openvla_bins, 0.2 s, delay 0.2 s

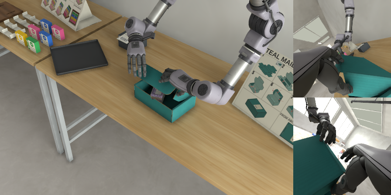R -20 -110 1513, 8 97 23, 4 23 -97, 80, tips 15 -2 124, 25 93 125, 5 93 126, -15 93 121, -38 93 108. L 112 -51 1441, -35 33 88, 52 85 -11, 74, tips 16 -5 125, 24 -90 126, 5 -96 125, -14 -88 122, -36 -87 110. Base. Camera 1915, 0 -74 -67

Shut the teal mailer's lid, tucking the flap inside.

125 133 130 134 132 123 210 128 129 128 128 128 128 128 128 128 128 128 128 128 128 128 122 127 133 129 133 117 213 127 136 128 129 122 127 128 124 127 127 122 128 126 123 126 128 128 128
